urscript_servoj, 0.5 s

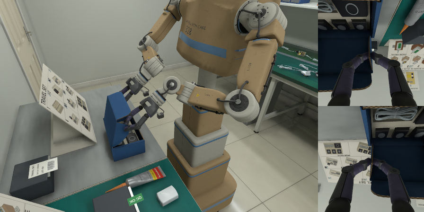R joints 49 -3 -89 79 32 -86 -28, 503 -10 999, 77 -10 -63, 13 99 1, 0, tips 0 -5 145, 0 8 146. L joints 36 29 -75 106 37 -69 -47, 511 175 1000, 82 0 -57, -1 100 -1, 0, tips 0 5 145, 0 -8 146. Torso joints 637. Base. Camera 632 741 1480, -35 -75 -56, -90 43 -1
servoj([0.8587, -0.0459, -1.5522, 1.3759, 0.5655, -1.5097, -0.4892]) # right
rq_move(255) # right
set_thumb([0.000, -0.005, 0.145]) # right
set_index([0.000, 0.008, 0.146]) # right
servoj([0.6292, 0.5090, -1.3160, 1.8441, 0.6375, -1.2101, -0.8227]) # left
rq_move(255) # left
set_thumb([0.000, 0.005, 0.145]) # left
set_index([0.000, -0.008, 0.146]) # left
set_torso([0.637])
set_base([0.000, 0.000, 0.0000])

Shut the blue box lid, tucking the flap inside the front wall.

servoj([0.8592, -0.0734, -1.7763, 1.3211, 0.6551, -1.5107, -0.3516]) # right
rq_move(254) # right
set_thumb([0.000, 0.011, 0.136]) # right
set_index([0.000, -0.016, 0.133]) # right
servoj([0.6315, 0.4520, -1.8248, 1.5895, 1.2815, -0.7782, -0.9902]) # left
rq_move(254) # left
set_thumb([0.000, -0.009, 0.136]) # left
set_index([0.000, 0.015, 0.132]) # left
set_base([0.000, 0.000, 0.0003])
